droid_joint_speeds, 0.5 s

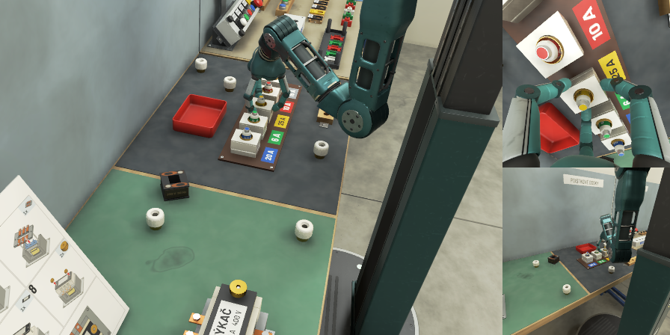R joints 30 -9 130 -21 -86 -152, 304 -172 48, 0 1 -100, -45 89 1, 53, tips 0 -36 152, 29 17 152, -31 18 152. Torso joints 667. Base. Camera 178 975 749, 10 -78 -62, -98 -18 8

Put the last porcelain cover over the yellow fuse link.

[0.00, -0.01, -0.01, 0.01, 0.03, 0.00, 0.74, 0.000, -0.017, 0.004, 0.014, 0.012, 0.006, -0.017, 0.016, 0.008, 0.000, 0.000, 0.000, 0.000]
